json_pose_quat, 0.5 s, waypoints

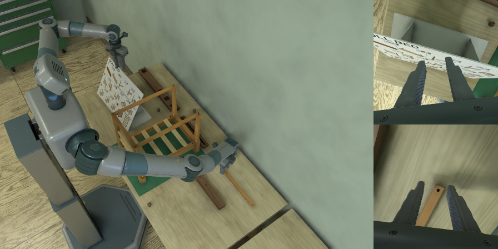R 726 -340 804, 0 0 -100, 96 29 0, 42. L 499 478 1082, 0 0 -100, 48 -88 0, 36. Base. Camera 18 -956 2448, 34 49 -80, 83 -55 2
{"right": {"position": [0.726, -0.340, 0.804], "rotation": [0.000, -0.594, -0.805, 0.000], "gripper": 0.042}, "left": {"position": [0.499, 0.478, 1.082], "rotation": [0.002, 0.969, 0.249, 0.000], "gripper": 0.036}, "base": [0.000, 0.000, 0.000]}

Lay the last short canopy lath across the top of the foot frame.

{"right": {"position": [0.729, -0.339, 0.802], "rotation": [0.001, -0.594, -0.805, 0.001]}, "left": {"position": [0.504, 0.479, 1.080], "rotation": [0.002, 0.969, 0.249, -0.002]}, "base": [0.083, 0.047, -0.183]}
